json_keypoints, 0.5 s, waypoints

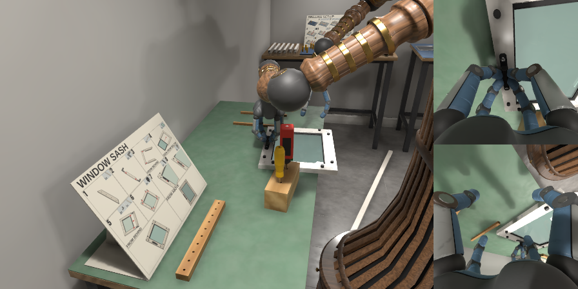R 408 -311 79, 23 20 -95, 6 97 22, 149, tips 0 -84 179, 85 0 179, 0 84 179, -84 0 179. L 549 -65 43, 0 1 -100, -78 -63 0, 12, tips 0 15 176, 16 -5 173, 2 -17 173, -14 4 172. Base. Camera 442 1147 653, 23 -86 -46, -97 -23 -6
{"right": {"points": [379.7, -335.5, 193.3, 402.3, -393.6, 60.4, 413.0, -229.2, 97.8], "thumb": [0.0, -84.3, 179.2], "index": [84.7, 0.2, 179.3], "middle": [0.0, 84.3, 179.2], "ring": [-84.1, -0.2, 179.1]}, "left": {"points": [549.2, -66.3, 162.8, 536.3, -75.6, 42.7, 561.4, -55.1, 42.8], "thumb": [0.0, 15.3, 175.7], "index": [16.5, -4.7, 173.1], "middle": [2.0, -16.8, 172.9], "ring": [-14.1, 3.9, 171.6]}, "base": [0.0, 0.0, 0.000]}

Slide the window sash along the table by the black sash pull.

{"right": {"points": [379.6, -335.7, 193.2, 402.2, -393.9, 60.3, 413.0, -229.2, 97.8], "thumb": [0.0, -84.4, 179.2], "index": [85.1, 0.2, 179.2], "middle": [0.0, 84.5, 179.2], "ring": [-84.5, -0.2, 179.1]}, "left": {"points": [549.5, -65.9, 164.9, 529.6, -81.1, 44.9, 568.4, -49.6, 44.8], "thumb": [0.0, 28.0, 176.6], "index": [29.0, -2.4, 175.3], "middle": [0.8, -29.2, 175.1], "ring": [-26.9, 2.5, 174.8]}}
